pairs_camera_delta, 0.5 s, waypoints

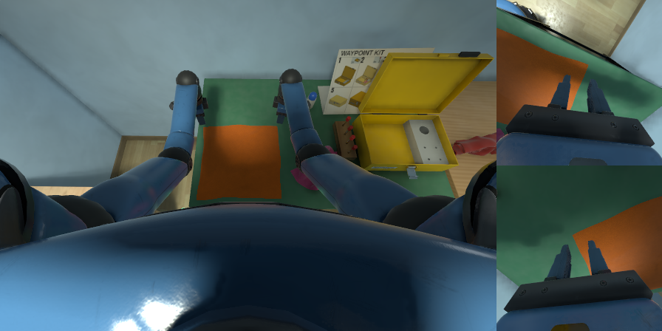R 151 -224 906, 0 36 93, -23 91 -35, 34. L -216 -218 904, 0 36 93, -23 -91 35, 34. Base. Head 0 69. Camera 875, 0 -36 -93

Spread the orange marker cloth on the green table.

R: position x=-12 y=-1 z=+16 rotation rx=-0.1 ry=-4.5 rz=-11.8 | L: position x=+10 y=-8 z=+18 rotation rx=+0.0 ry=+4.7 rz=+12.4 | base forward=+0 left=+0 turn_left=+0.0
